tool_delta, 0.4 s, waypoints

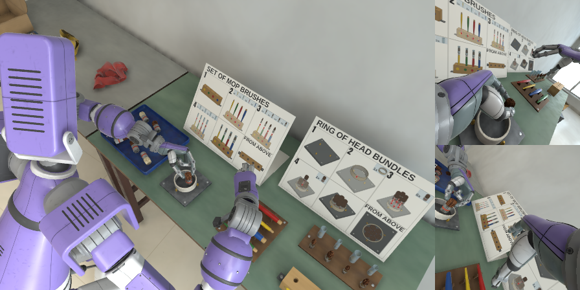R 93 891 546, 25 88 40, -10 -39 92, 96, tips 15 -12 123, 21 106 124, 4 106 125, -13 107 122. L -107 977 656, 36 52 -78, -91 1 -41, 8, tips 15 -33 124, 15 -67 125, 7 -44 63, -10 -42 57. Base. Camera 1062, 0 78 63, 100 0 0

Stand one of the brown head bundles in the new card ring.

R500501500500500499500t500500500i500500500r500500500 L482498515499500498492t501487496i502513496m500500500r500500500 B499500500
